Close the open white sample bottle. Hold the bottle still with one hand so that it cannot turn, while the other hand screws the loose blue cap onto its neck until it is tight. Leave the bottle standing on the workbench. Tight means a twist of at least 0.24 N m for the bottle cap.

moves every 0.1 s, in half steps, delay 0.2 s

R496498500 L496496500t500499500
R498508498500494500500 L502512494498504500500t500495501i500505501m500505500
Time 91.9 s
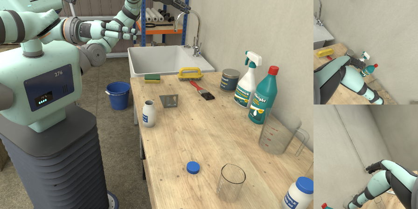C532 R482539396588522542546481413081t513490603i518589604m503590605e388529341 L525533467569522431443457430081t513510603i518411604m503411605e470554540

R500524494498486502500 L509534484496510500500t500496501
R504544492496480504500 L519558471494516500500t500492501i500505501m500505500
R506558492494474504500 L524578463492520502500i500505500m500505500
R506564496494470504500 L526586459494522500500m500505500
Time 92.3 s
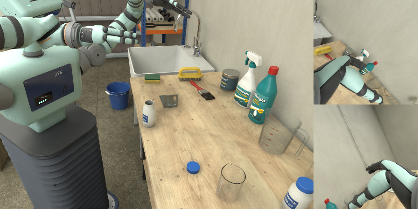C532 R482545396584524549554480418081t513490603i518589604m503590605e388533336 L527540464564520426439455435077t513505604i518416605m503415605e474560541

R506564500496470506500e514572453 L524586455496524498500t500493501i500505501m500503500
R504564502496472506500e525600447 L520584453500526498500t500500499i500501500m500502500
R504564502494472506500e524602455 L520582451504524496500t500501500
R506564506494474506500e517576471 L519580447508524494500
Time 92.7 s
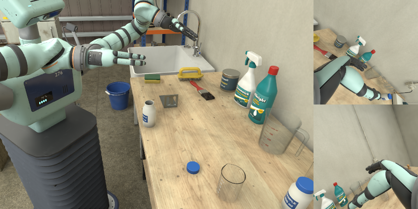C532 R484560396570530565571480433081t513490603i518589604m503590605e392550325 L533560453550517415428453448065t513498605i518421606m504420605e480575541

R506564510496476506500 L517580445512524493500
R507562514496478506500 L517578443516524493500e529528477
R507564514496478506500e518558491 L517576441520524491500
R507564518496480506500e522568491 L515572437524524491500
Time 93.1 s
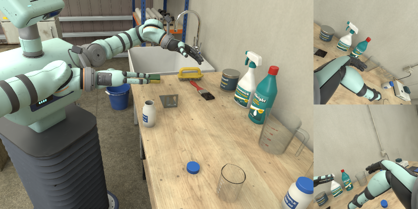C532 R486575398555535576583482448081t513490603i518589604m503590605e395563321 L537579441535523409418461459068t513501605i518421606m504420605e485582538

R509560518496482506500e524568497 L513570431528524491500
R507560522496482506500e526566503 L509566428533524488500
R507560526498484506500e526564507 L507566428539524488500
R507558528498484506500e527552511 L504560426544522490500
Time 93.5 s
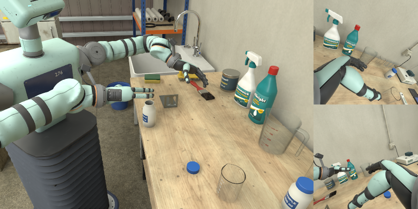C532 R488589403541540582591485461081t513490603i518589604m503590605e400578320 L540596426520539410408475469068t513501605i518421606m504420605e494591527

R507556530496486506500e525542513 L503554428546522492500
R506558532496488508500e527546517 L499550430548522492500
R506556534498488508500 L497544432548520492500
R506556534498488506500 L495540434548518494500
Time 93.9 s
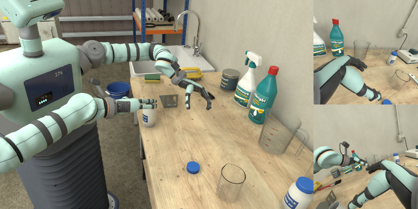C532 R490603410530544585595489472081t513490603i518589604m503590605e406589323 L541610410509566426403490480068t513501605i518421606m504420605e503593510

R508554536498490506500 L493538436548518496500e521470403
R508552538498492506500 L493538438548518496500e513456403
R506552540498492506500 L491536442548516498500e505450398
R506552542500492506500 L489534444548516498500e497452394
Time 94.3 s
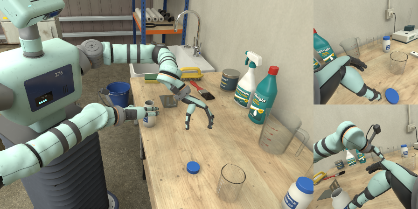C532 R492616418521546586598494479081t513490603i518589604m503590605e413595328 L540621396503589454400499492068t513501605i518421606m504420605e507587489

R506552542500492508500 L489538446550516498500e487462389
R506546538500494506500 L490540454544514500500e481478397
R504538534498498504500e515540527 L490540464534512500500e478494413
R501530528 L491540476524508499500
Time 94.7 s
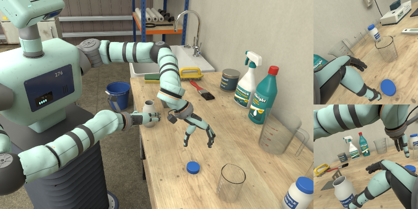C532 R494628427513546588599499485081t513490603i518589604m503590605e418601335 L538631386500599488400500504068t513501605i518421606m504420605e505578466

R501520520 L493532486512502499500
R499512512 L496522496504500500500
L498508500
hold
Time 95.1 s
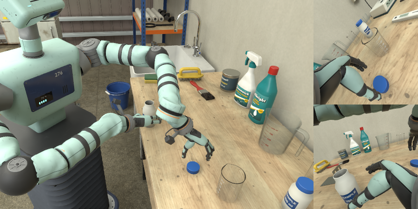C532 R494633431513547587599500486081t513490603i518589604m503590605e420608339 L537639382500600500400500507068t513501605i518421606m504420605e502580457

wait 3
R496496502 L496494502
R496494502
hold
L496496500
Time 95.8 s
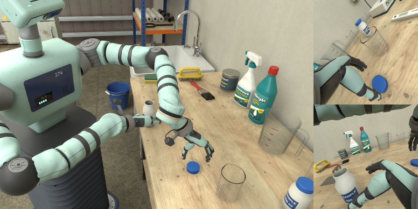C532 R494633431513547587599500485081t513490603i518589604m503590605e420608339 L537639382500600500400500507068t513501605i518421606m504420605e503580458

hold
hold
R499506516502500500500t500505501i500495501m500495500 L496510502t500497500i500504500m500505500
R502514532 L496522502
R504518542i500495501m500495500e512538533 L496532502i500504500m500505500
